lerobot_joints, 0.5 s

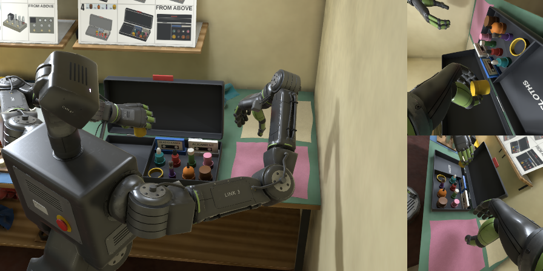R joints 73 29 -45 70 91 -93 -49, 558 -143 1018, 1 0 -100, 9 100 0, 59, tips 15 10 124, 21 84 125, 4 84 125, -12 85 122, -28 87 109. L joints 70 65 -80 144 29 -72 17, 422 201 960, 53 39 -75, -59 81 0, 35, tips 14 -23 124, 21 -73 125, 4 -73 125, -13 -68 122, -28 -70 109. Torso joints 402. Base. Camera -446 -770 1953, 60 49 -63, 60 -80 -4
{"right_j1.pos": 73.0, "right_j2.pos": 28.7, "right_j3.pos": -45.2, "right_j4.pos": 69.9, "right_j5.pos": 90.7, "right_j6.pos": -93.4, "right_j7.pos": -48.6, "right_grip.pos": 62, "right_thumb_x.pos": 14.8, "right_thumb_y.pos": 9.8, "right_thumb_z.pos": 124.0, "right_index_x.pos": 20.9, "right_index_y.pos": 83.8, "right_index_z.pos": 124.9, "right_middle_x.pos": 4.0, "right_middle_y.pos": 84.0, "right_middle_z.pos": 125.1, "right_ring_x.pos": -12.5, "right_ring_y.pos": 84.7, "right_ring_z.pos": 121.8, "right_little_x.pos": -27.7, "right_little_y.pos": 86.7, "right_little_z.pos": 109.0, "left_j1.pos": 69.8, "left_j2.pos": 64.9, "left_j3.pos": -79.7, "left_j4.pos": 144.1, "left_j5.pos": 28.6, "left_j6.pos": -71.9, "left_j7.pos": 17.1, "left_grip.pos": 36, "left_thumb_x.pos": 14.4, "left_thumb_y.pos": -23.4, "left_thumb_z.pos": 124.3, "left_index_x.pos": 20.9, "left_index_y.pos": -73.1, "left_index_z.pos": 125.2, "left_middle_x.pos": 3.8, "left_middle_y.pos": -73.1, "left_middle_z.pos": 125.0, "left_ring_x.pos": -12.9, "left_ring_y.pos": -68.3, "left_ring_z.pos": 121.7, "left_little_x.pos": -27.5, "left_little_y.pos": -70.1, "left_little_z.pos": 109.0, "t1.pos": 402.0, "forward.pos": 0.0, "left.pos": 0.0, "turn_left.pos": 0.0}

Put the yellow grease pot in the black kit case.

{"right_j1.pos": 73.0, "right_j2.pos": 28.8, "right_j3.pos": -45.2, "right_j4.pos": 70.1, "right_j5.pos": 90.7, "right_j6.pos": -93.4, "right_j7.pos": -48.5, "right_grip.pos": 62, "right_thumb_x.pos": 14.8, "right_thumb_y.pos": 9.6, "right_thumb_z.pos": 123.9, "right_index_x.pos": 20.9, "right_index_y.pos": 84.0, "right_index_z.pos": 124.9, "right_middle_x.pos": 4.1, "right_middle_y.pos": 84.2, "right_middle_z.pos": 125.1, "right_ring_x.pos": -12.4, "right_ring_y.pos": 84.3, "right_ring_z.pos": 121.8, "right_little_x.pos": -27.6, "right_little_y.pos": 86.6, "right_little_z.pos": 109.1, "left_j1.pos": 70.4, "left_j2.pos": 38.0, "left_j3.pos": -80.2, "left_j4.pos": 136.5, "left_j5.pos": 23.3, "left_j6.pos": -105.6, "left_j7.pos": 33.8, "left_grip.pos": 20, "left_thumb_x.pos": 16.8, "left_thumb_y.pos": -38.9, "left_thumb_z.pos": 120.6, "left_index_x.pos": 20.4, "left_index_y.pos": -60.7, "left_index_z.pos": 122.6, "left_middle_x.pos": 4.1, "left_middle_y.pos": -68.4, "left_middle_z.pos": 123.1, "left_ring_x.pos": -12.9, "left_ring_y.pos": -68.3, "left_ring_z.pos": 121.7, "left_little_x.pos": -27.5, "left_little_y.pos": -69.9, "left_little_z.pos": 109.0, "t1.pos": 402.0, "forward.pos": 0.0, "left.pos": 0.0, "turn_left.pos": 0.0}
